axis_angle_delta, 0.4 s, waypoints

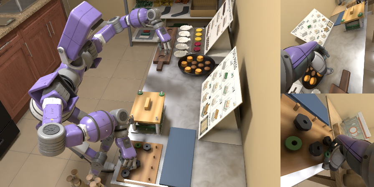R 434 -368 9, -27 -33 -91, 77 -64 0, 12, tips 18 28 106, 18 65 107, 6 44 66, -10 41 59. L 493 363 151, 1 -1 -100, -70 71 -1, 42, tips 15 -18 125, 23 -76 125, 6 -75 126, -10 -40 66. Base. Camera 728 -914 936, -24 72 -65, 97 23 -10

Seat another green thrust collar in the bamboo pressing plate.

right position: 1.8 3.5 5.1; rotation: -0.04 0.09 1.00 2.3; gripper: 0.9; thumb: -0.1 0.1 -0.1; index: 0.0 -0.3 -0.1; middle: 0.0 0.0 0.1; ring: 0.0 0.1 0.0
left position: 0.0 0.0 0.0; gripper: 4.3; thumb: 0.0 0.0 0.0; index: 0.0 0.0 0.0; ring: 0.0 0.0 -0.1
base: 0.0 0.0 0.0
